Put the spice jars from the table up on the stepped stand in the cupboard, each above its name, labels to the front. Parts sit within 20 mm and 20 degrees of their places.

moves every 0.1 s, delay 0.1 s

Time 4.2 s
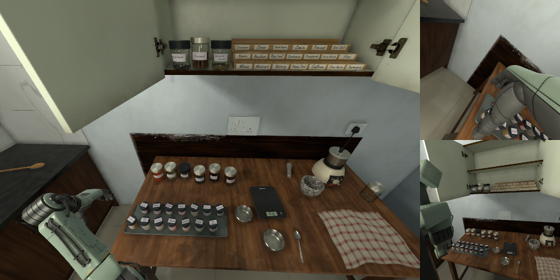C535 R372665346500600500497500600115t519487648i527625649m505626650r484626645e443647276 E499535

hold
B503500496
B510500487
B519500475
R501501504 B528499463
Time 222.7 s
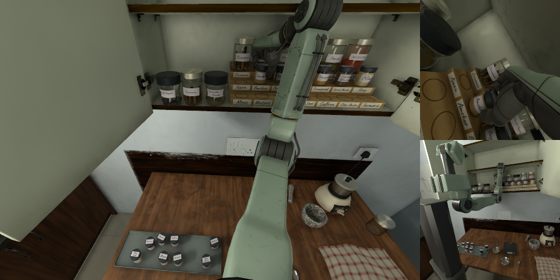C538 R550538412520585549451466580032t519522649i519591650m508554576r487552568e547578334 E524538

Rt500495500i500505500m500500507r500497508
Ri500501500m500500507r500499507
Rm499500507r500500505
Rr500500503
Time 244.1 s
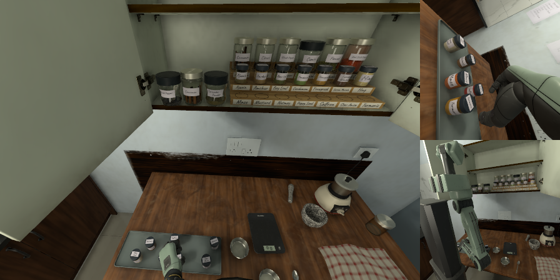C538 R461722314524583550435475572037t519518649i520595650m508553589r487548579e539663217 E524538

R496515495500499502500
hold
R500500500
hold
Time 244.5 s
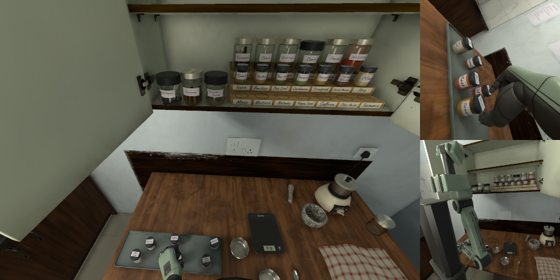C538 R459727312521584551434474570037t519518649i520595650m508553589r487548579e540663218 E524538

hold
hold
R500505500t500497500i499503500
R499511500500501500500
R499515500t500497500i500503500
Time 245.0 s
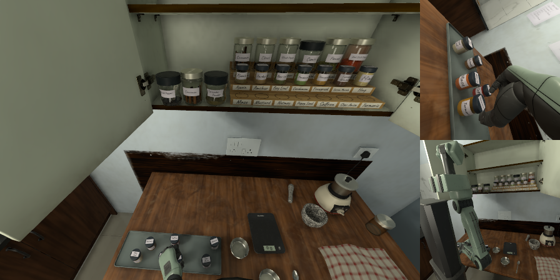C538 R459728312521584551434474570037t519517649i520595650m508553589r487548579e539663218 E524538

R500516500500501500500
R500514500
R500511500
R500506500
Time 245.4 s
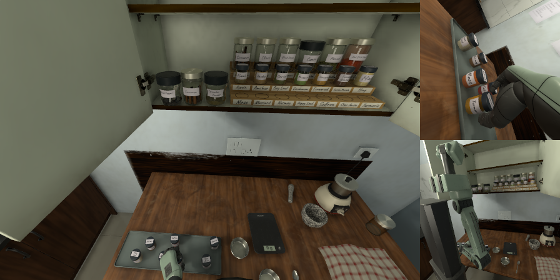C538 R459734312522584550435474571041t519515649i520598650m508553589r487548579e538664220 E524538

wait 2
Rt500502500i500499500
Rt500506500i500495500
Rt500509500i500492500
Rt500511500i500490500
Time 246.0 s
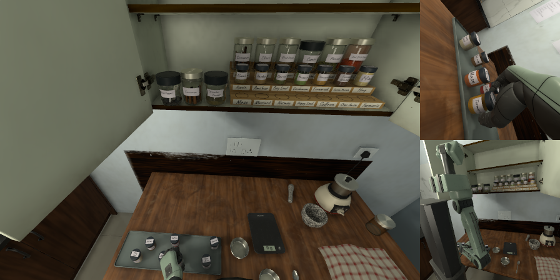C538 R459736312521584550435474571039t519517649i520597650m508553589r487548579e537664220 E524538

Rt500503500i500496500
Rt501515497i502484497m500500497r500500498
Rt503529492i504470491m500500496r500500496
Rt504540487i506461486
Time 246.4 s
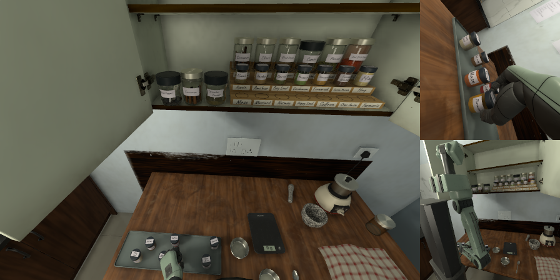C538 R459736312521584550435474571027t519525649i520589650m508553589r487548579e537664220 E524538

Rt504538487i506463487m500500496r500500496
Rt504539487i506463488m500500496r500500497
Rt503536489i505465489m500500496r500500497
Rt503533490i504468490m500500496r500501497
